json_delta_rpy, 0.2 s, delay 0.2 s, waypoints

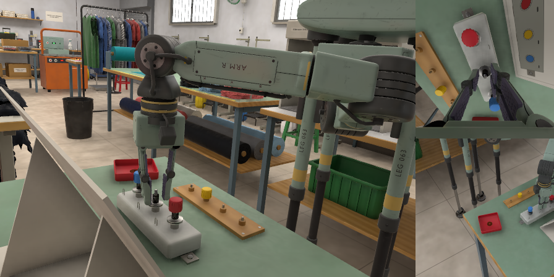R 723 -183 876, 0 0 -100, 84 -55 0, 24. Camera 1133 233 1143, -77 -58 -27, -61 79 7

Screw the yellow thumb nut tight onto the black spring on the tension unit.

{"arm": {"position": {"x": -12.1, "y": 0.4, "z": 27.6}, "rotation": {"roll": -0.1, "pitch": 0.2, "yaw": 0.2}, "grip": 0.29}}
